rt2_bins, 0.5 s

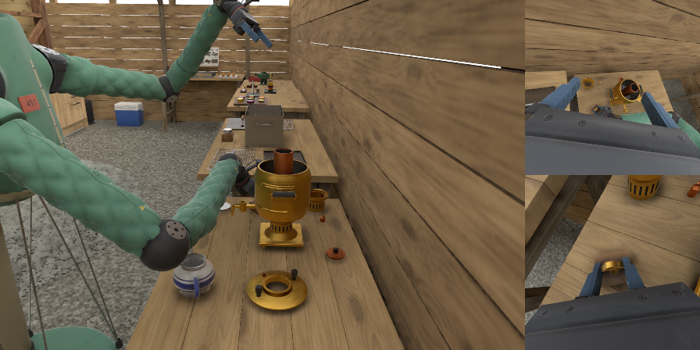R 786 229 49, 56 30 -77, 47 -88 0, 37. L 797 301 615, 58 -48 -65, -51 -85 18, 110. Base. Camera 626 -1047 628, 12 93 -35, 99 -13 1

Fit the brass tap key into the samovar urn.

0 124 119 169 128 128 119 193 128 128 128 128 128 128 0 128 128 128
